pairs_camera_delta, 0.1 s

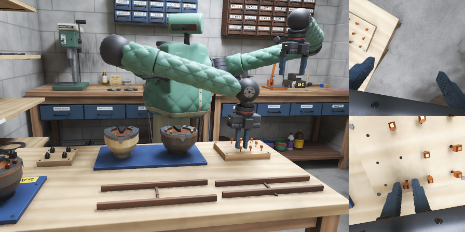R 253 111 941, -3 97 24, 99 -1 17, 20. L 496 -185 1048, -2 97 24, 90 -8 42, 110. Base. Camera 1198, 2 -97 -24

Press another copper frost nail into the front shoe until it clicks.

R: position x=-1 y=+1 z=+0 rotation rx=-0.1 ry=+0.0 rz=-0.2 | L: position x=+0 y=+0 z=+0 | base forward=+0 left=+0 turn_left=+0.0
